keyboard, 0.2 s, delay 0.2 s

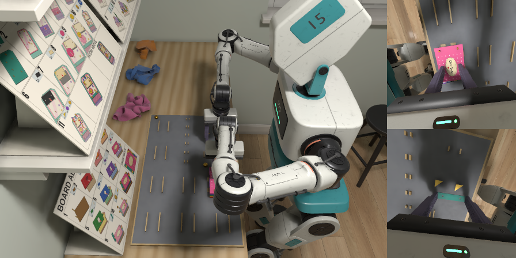R 112 1042 966, 0 100 0, 100 0 4, 87. L 111 1001 752, 0 100 0, -100 0 2, 45. Base. Camera 1863, 0 71 70, 100 -1 0

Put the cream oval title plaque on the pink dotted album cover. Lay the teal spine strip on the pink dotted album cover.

R> x10
